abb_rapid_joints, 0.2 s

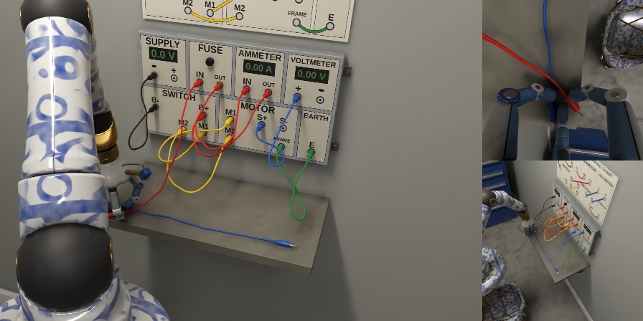R joints -33 40 -4 104 -10 35 -114, 487 202 829, 10 -11 -99, -87 47 -14, 23, tips 0 -20 133, 16 10 133, -16 10 133. Torso joints 520. Base. Camera -290 -312 1456, 85 25 -47, 30 -95 5
MoveAbsJ [-33.0,39.5,-4.2,104.2,-9.9,35.0,-113.6], vmax, fine, tool0;
g_MoveTo 22.6;
Set_thumb [0.0,-19.5,132.9];
Set_index [16.4,10.0,132.5];
Set_middle [-16.5,9.8,132.9];
Set_torso [519.5];
Set_base [0.0,0.0,0.0];

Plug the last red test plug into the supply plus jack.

MoveAbsJ [-33.0,40.4,-4.2,104.3,-10.1,33.9,-113.3], vmax, fine, tool0;
Set_thumb [0.0,-19.4,132.7];
Set_index [16.2,10.0,132.6];
Set_middle [-17.0,10.0,132.1];
Set_base [0.1,0.0,0.0];
